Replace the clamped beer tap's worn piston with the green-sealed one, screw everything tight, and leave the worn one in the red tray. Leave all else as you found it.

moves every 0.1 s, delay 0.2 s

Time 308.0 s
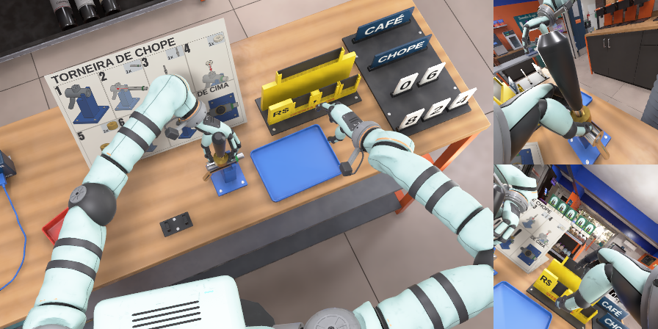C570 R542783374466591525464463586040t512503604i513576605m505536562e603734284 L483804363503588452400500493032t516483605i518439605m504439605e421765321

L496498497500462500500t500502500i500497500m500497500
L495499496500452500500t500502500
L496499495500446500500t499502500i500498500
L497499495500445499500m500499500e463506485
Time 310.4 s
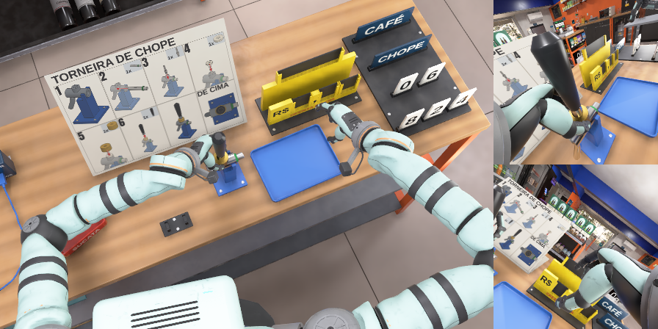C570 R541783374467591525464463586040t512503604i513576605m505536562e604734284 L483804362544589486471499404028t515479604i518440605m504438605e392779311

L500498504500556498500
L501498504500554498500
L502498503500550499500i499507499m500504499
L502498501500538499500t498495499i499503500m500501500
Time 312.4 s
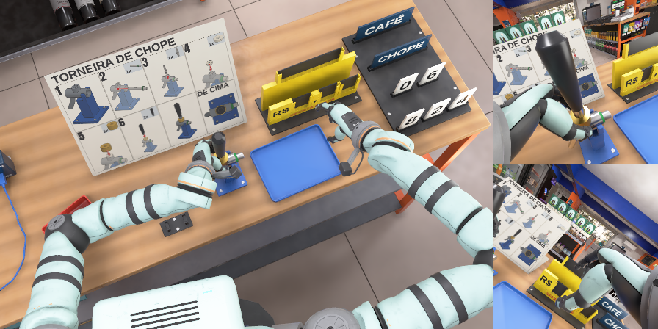C570 R541783374467591525464464586040t512503604i513576605m505536562e604734284 L483803362539587529562498422041t513488605i518434605m503434605e414791308

L501500496500473503500t500488500i500511500m500511500
L500500497500485502500t500496499i500502500m500502500
R497498499 L499500498500494502500t500492498i500504499m500502499
Lt501487496i500506498m500502498
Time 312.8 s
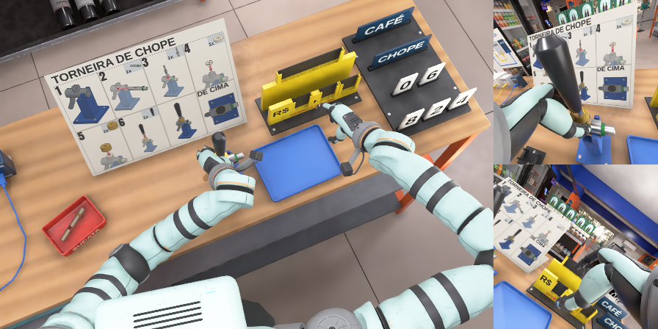C570 R542783374466591525464463586040t512503604i513576605m505536562e603734284 L483803362522588542589499455030t513483605i518440606m503440606e438799297

Li500508498m500504499
Lt501486497m500504499
L498499498500505500500
L498499499500512500500t500487497
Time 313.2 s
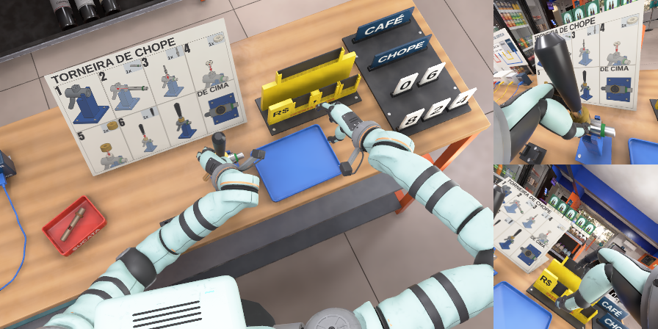C570 R542783374466591525464463586040t512503604i513576605m505536562e603734284 L483804362521588543590500456029t513481604i518440605m503440605e439799297

L497499500500523500500
L496499501500536500500e438485527
L496499501499547500500e423473530
L496499502499553501500
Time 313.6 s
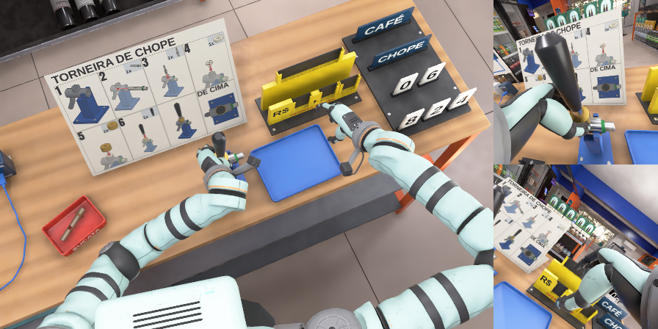C570 R542783374466591525464463586040t512503604i513576605m505536562e603734284 L483804362534588534570501429028t514481604i518440605m503440605e422797303

L497500503499557500500
L498500502498558500500
L498499502499558500500
L499499503500558499500t498489498i499509499
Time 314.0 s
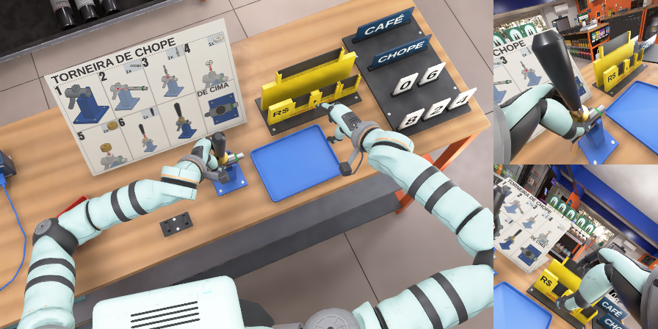C570 R541783374467591525464463586040t512503604i513576605m505536562e604734284 L483804362546589497495499400028t515480604i518440605m503439605e395783310

L500498504500557498500
L501498504499556498500e536489516
L502498503499554498500
L502498502500550498500i499508498
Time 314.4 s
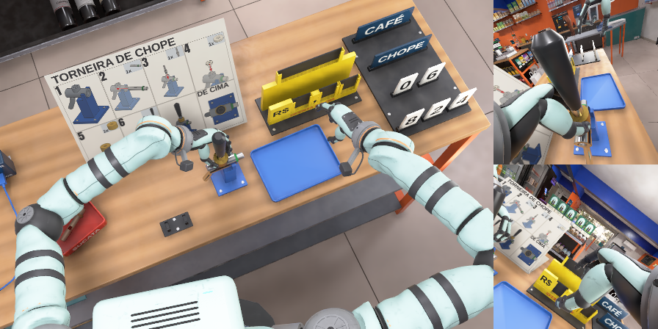C570 R542783374467591525464463586040t512503604i513576605m505536562e604734284 L483804362528588462421498438028t515481604i518440605m503440605e398774316

L502498501500540499500t499494499i500504499m500502500
L501498500500527500500t499500500i500499500m500499500
L500497499501511500500t499501500
L499497498501495500500t499501500i500498500m500498500
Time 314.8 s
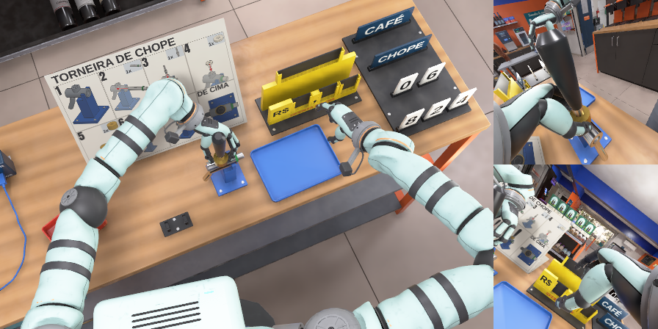C570 R542783374467591525464463586040t512503604i513576605m505536562e603734284 L483804363503588452400500493030t516482605i518439605m503440605e422765321

L497498498500478500500t499501500i500498500m500497500
L495499498500464500500t499502500i500496500m500496500
L495499497501454500500t500503500i500496500
L496498495501448500500
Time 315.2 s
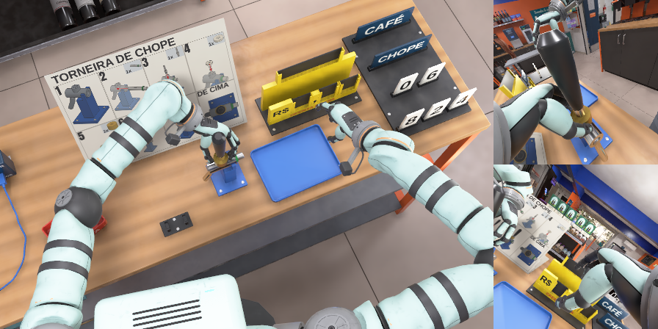C570 R541783375467591525464464586040t512503604i513576605m505536562e604734284 L483804363516588456407499464035t515484605i518437605m503437605e408771319

L497498494500445499500t499502500m500499500e460507485
L499499494500446498500e479510488
L500499494500446499500t498501500e500516492
L500498496501444499500e520521497
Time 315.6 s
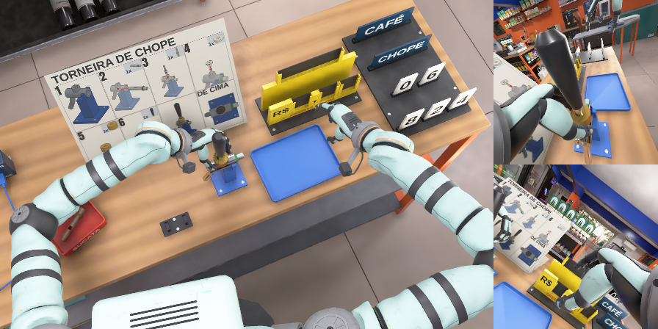C570 R541783374467591525464463586040t512503604i513576605m505536562e604734284 L482804362542588481461499408040t514487605i518434605m503435605e390775313

L500498497502443500500
L501498497501442500500m500499501
L503497497501445501500e576539483
L503498497501450502500e586542469
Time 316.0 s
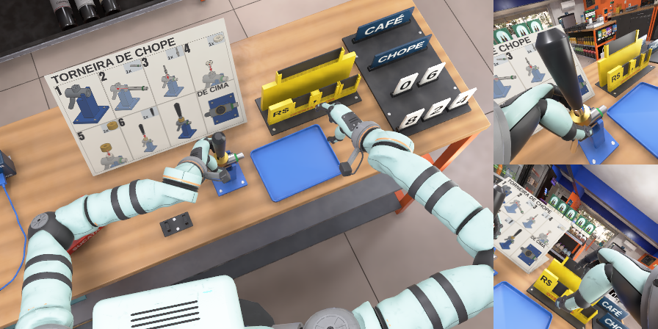C570 R541783374467591525464464586040t512503604i513576605m505536562e604734284 L482804362544588520544498410041t513487605i518434605m503434605e404785311

L502499496500459502500t500494500i499506500m500506500
L501500496500472502500t500488500i499511500m500512500
Lt500496499i500503499m500502499e530506484
L498500498500504502500i500501500m500501500e498500500
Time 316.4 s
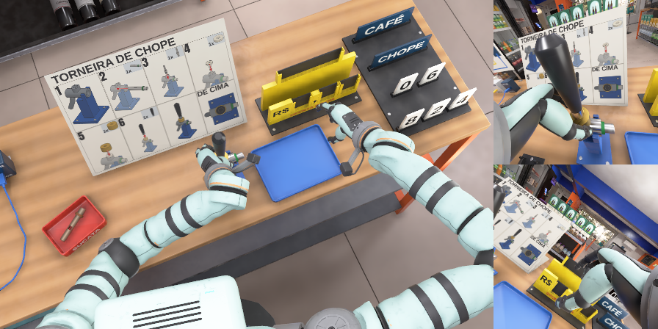C570 R542783374466591525464463586040t512503604i513576605m505536562e603734284 L483803362525588541587499451032t513483605i518439605m503439606e434798299

L497501499500520502500t500495498i500504499m500503498
L497500500500534501500t501489498i500508499m500505499
L497499501499546500500t501485497i500510498m500506498
L497499501499553500500
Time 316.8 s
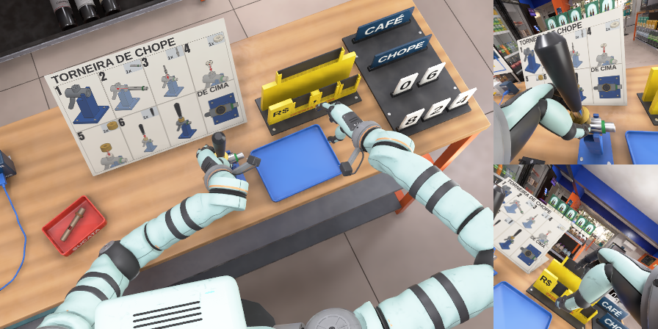C570 R541783374466591525464463586040t512503604i513576605m505536562e603734284 L483804362533588535572501430029t513482604i518440605m503440605e422797303

L497499501499557501500t499487497m501505499
L498499502499558501500i499508498
L498499502499558500500
L498499503499558499500
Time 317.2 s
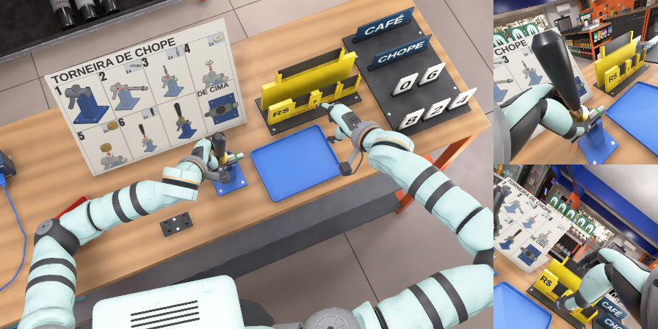C570 R541783374467591525464463586040t512503604i513576605m505536562e604734284 L483804362546589499498500400028t515480604i518441605m503440605e395783310

L499499504499557499500
L500498504499556499500e533489516
L501498503499554498500t497489497m500506498
L502498502500551498500
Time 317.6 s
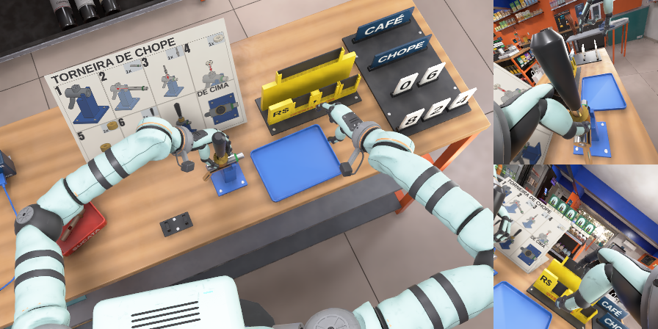C570 R542783374467591525464463586040t512503604i513576605m505536562e604734284 L483804362528589463423498436028t515480604i518440605m504440605e398774316

L502498501500541499500t498494499i500504499m500503499
L501497500500529499500t500499500i500499500m500499500
Lt500501500m500498500
L498498499500497500500i500498500m500498500
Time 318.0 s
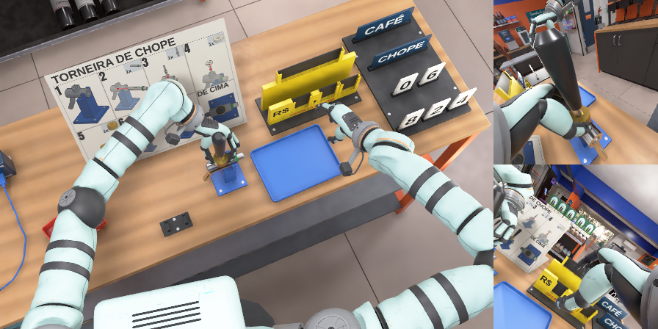C570 R542783374467591525464463586040t512503604i513576605m505536562e603734284 L483804362504588452400500492029t515482604i518440605m503440605e421766321

L497498499500480500500t499501500i500498500m500497500
L496498498501465500500t499502500i500497500m500497500
L496498496501455500500t499503500i500496500m500496500
L496498495500448499500t500503500i500497500
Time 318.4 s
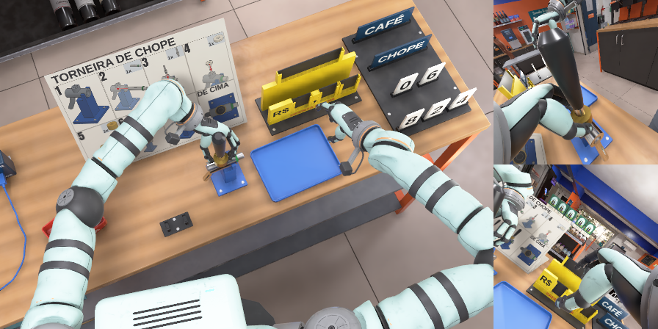C570 R541783375467591525464464586040t512503604i513576605m505536562e604734284 L483804363519588457410499457035t515484604i518437605m503436605e408771319

L497499494500445499500t499502500e458506484
L498499494500446499500e477508488
L500499494500447499500t498501500e498515492
L500499496501444499500
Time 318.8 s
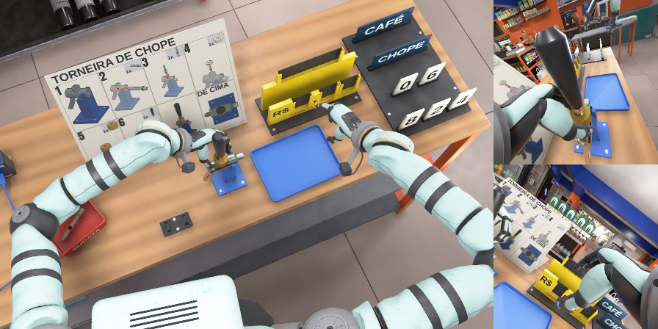C570 R541783374467591525464463586040t512503604i513576605m505536562e604734284 L482804362542589480459499409040t514486604i518434605m503434605e390775313

L500498497501442500500
L501498497501442500500
L503497496502445501500e574539485
L503497497501450502500e585542471
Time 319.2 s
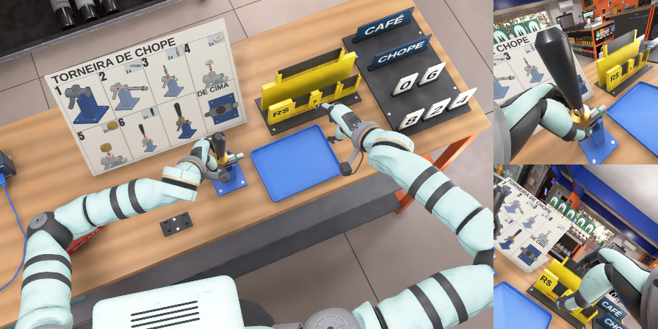C570 R541783374467591525464464586040t512503604i513576605m505536562e604734284 L482804362544588519542498409040t513487604i518434605m503434605e403785311

L502499497500458502500t500495500i500505500m500505500
L501500496500470502500t500489500i500511500m500510500
L500500496500482502500t500497500i499502500m500501500
Lt500493499i499503500m500501500
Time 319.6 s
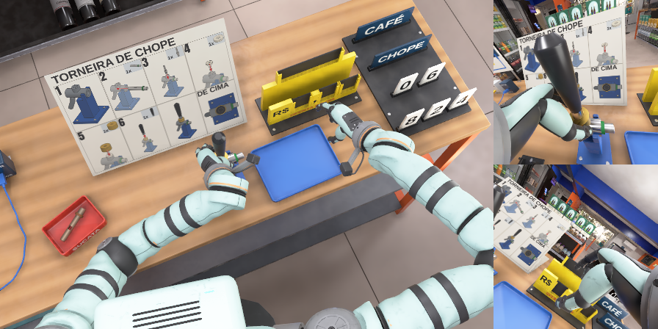C570 R542783374466591525464463586040t512503604i513576605m505536562e603734284 L483804362525588541587499450033t513484604i518439605m503438605e434798299

Lt501489498i499505499m500502499
Lt501487497i500508498
L499499499500500501500t500486497i500509498m500505499
L498499499500503501500t500484496i500510497
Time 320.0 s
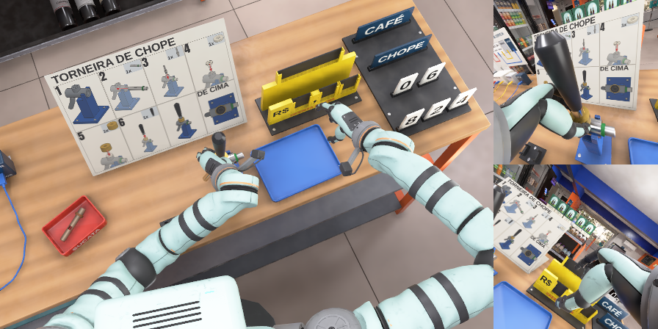C570 R541783374467591525464463586040t512503604i513576605m505536562e603734284 L483804362521588543590500456029t513481604i518440605m503439605e439799296

L498499499500510500500m500505499
L497499500500521500500i499510498
L496499501500534500500e441487526
L496499501499544500500e425475530
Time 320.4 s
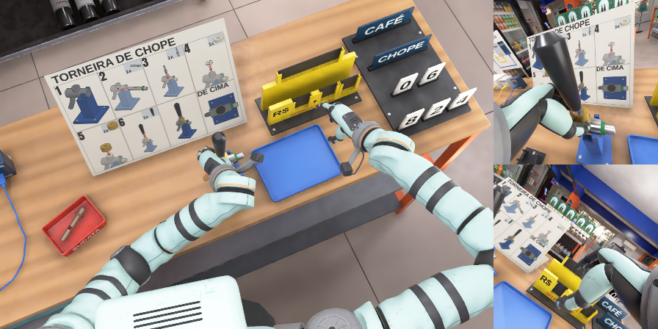C570 R542783374466591525464463586040t512503604i513576605m505536562e603734284 L483804362527588539582500442028t514481604i518440605m503440605e431799300

L496500502499552500500
L497500502499557500500
L498500502499558500500
L499500502499558500500
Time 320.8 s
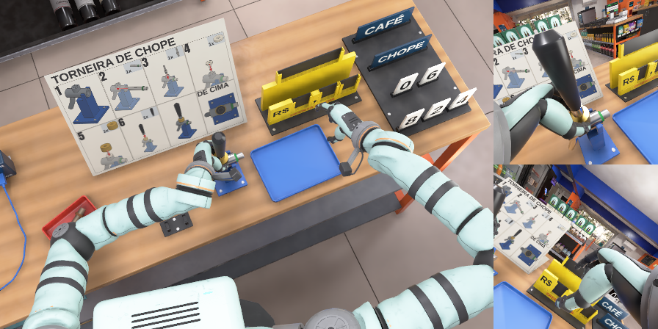C570 R541783374467591525464463586040t512503604i513576605m505536562e603734284 L483804362546588510521500402028t514481604i517440605m503440605e400786309

L499499503499558499500
L499499504499557498500t498486496i500512497e508483511
L500498504500556498500e531490515
L502498503500555498500e549487518
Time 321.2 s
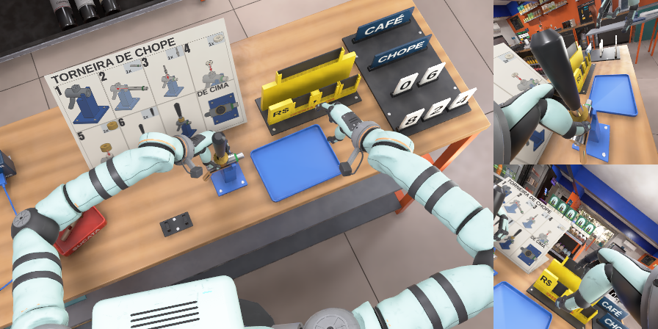C570 R541783374467591525464463586040t512503604i513576605m505536562e604734284 L483805362536588470439498421028t515480604i518440605m503439605e393776313

L502498502500551499500
L502498501500542499500t498491498i499506499m500503499
L501498500500529499500t500499500i500501500m500500499
L500498499500514499500t500501500i500499500m500499500
